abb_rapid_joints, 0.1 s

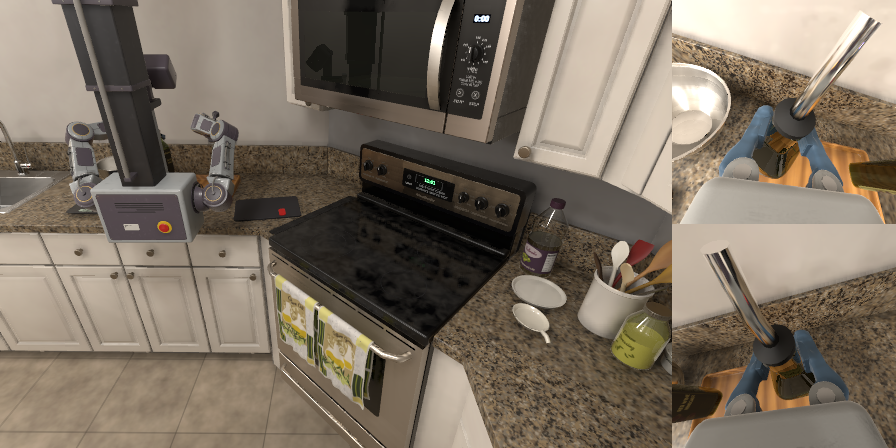R joints 137 6 53 73 49 7 -19, 601 -93 280, 91 -2 -42, -2 -100 0, 23. L joints 139 25 51 84 45 11 -29, 599 195 272, 90 3 -43, 3 -100 -1, 24. Torso joints 455. Base. Camera -1172 -616 794, 87 -3 -50, -3 -100 1
T_ROB_R: MoveAbsJ [137.5,6.3,52.7,73.2,49.0,6.7,-19.0], vmax, fine, tool0;
T_ROB_R: g_MoveTo 23.0;
T_ROB_L: MoveAbsJ [139.1,25.0,50.8,83.9,44.7,10.6,-29.5], vmax, fine, tool0;
T_ROB_L: g_MoveTo 24.4;
Set_torso [454.9];
Set_base [0.0,0.0,0.0];

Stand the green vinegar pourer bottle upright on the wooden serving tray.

T_ROB_R: MoveAbsJ [134.0,5.3,50.9,70.3,47.1,8.0,-19.3], vmax, fine, tool0;
T_ROB_R: g_MoveTo 0.3;
T_ROB_L: MoveAbsJ [135.6,23.8,49.6,81.1,41.6,11.8,-30.5], vmax, fine, tool0;
T_ROB_L: g_MoveTo 0.0;
Set_base [0.0,-0.1,0.0];
